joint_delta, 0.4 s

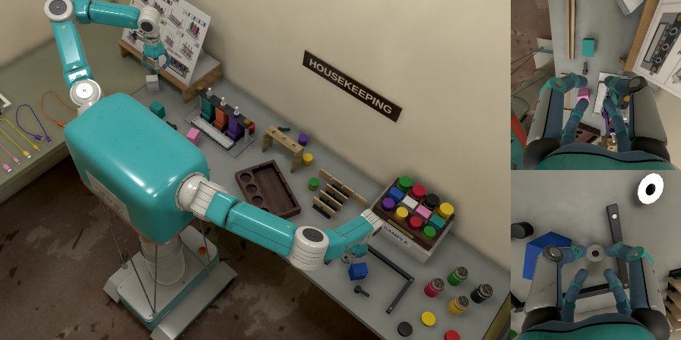R joints 34 95 -61 80 106 -68 -39, 334 -642 52, -9 6 -99, 87 49 -5, 39, tips 0 -26 123, 26 0 123, 0 26 123, -26 0 123. L joints 103 88 -88 122 -69 85 106, 369 320 270, -1 -1 -100, 60 80 -1, 35, tips 0 24 123, 24 0 123, 0 -24 123, -24 0 123. Torso joints 429. Base. Camera -421 -791 1545, 44 34 -83, 65 -76 4

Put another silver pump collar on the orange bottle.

R497495499497497505499501t500500500i499500499m500500499r500500500 L500500500500500500500499t500500500i500500500m500500500r500500500 B500500500
